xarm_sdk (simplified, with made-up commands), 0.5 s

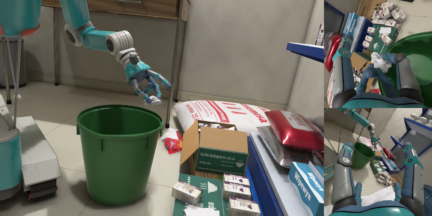R 446 -111 495, -21 97 -9, 96 19 -19, 126, tips 0 -73 123, 72 0 123, 0 72 123, -72 0 123. L 349 471 348, 68 23 -70, 31 -95 -1, 29, tips 0 21 124, 73 0 123, 0 -22 124, 17 0 79. Camera 970 23 567, -75 59 -31, 59 80 10
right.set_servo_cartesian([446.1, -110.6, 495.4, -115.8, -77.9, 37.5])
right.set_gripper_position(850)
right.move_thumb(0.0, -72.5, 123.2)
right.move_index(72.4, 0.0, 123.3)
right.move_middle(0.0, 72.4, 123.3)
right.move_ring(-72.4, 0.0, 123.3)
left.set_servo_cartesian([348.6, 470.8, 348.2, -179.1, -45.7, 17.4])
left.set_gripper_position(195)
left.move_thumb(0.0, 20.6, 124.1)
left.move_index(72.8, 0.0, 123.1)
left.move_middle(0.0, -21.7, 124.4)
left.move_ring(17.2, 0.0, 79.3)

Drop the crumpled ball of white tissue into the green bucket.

right.set_servo_cartesian([446.1, -110.7, 495.5, -115.9, -77.9, 37.5])
left.set_servo_cartesian([292.0, 422.4, 285.1, -180.9, -51.7, 24.0])
left.set_gripper_position(97)
left.move_thumb(0.0, 18.5, 122.7)
left.move_middle(0.0, -18.3, 123.4)
left.move_ring(17.6, 0.0, 80.2)
